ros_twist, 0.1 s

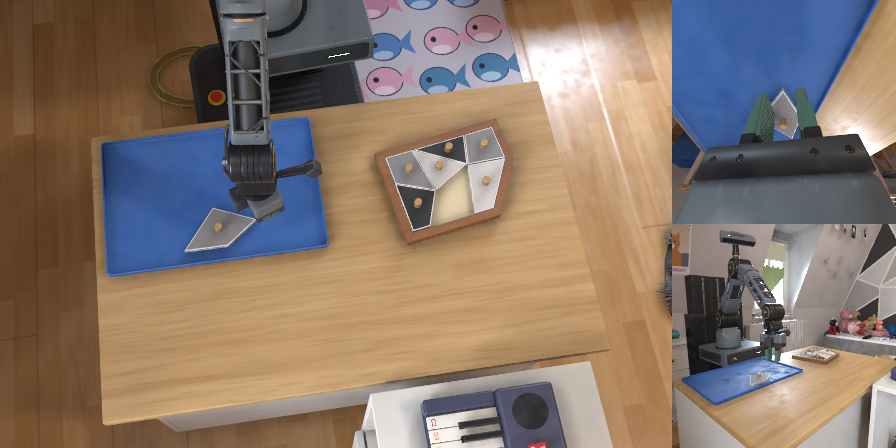R 512 -98 71, -1 0 -100, 96 29 -1, 29. Camera 1092 -87 1420, -36 8 -93, 20 98 1

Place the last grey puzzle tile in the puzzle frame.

twist: {linear: {x: 0.016, y: -0.197, z: -0.014}, angular: {x: -0.02, y: 0.00, z: -0.07}}
gripper: {position: 0.029}
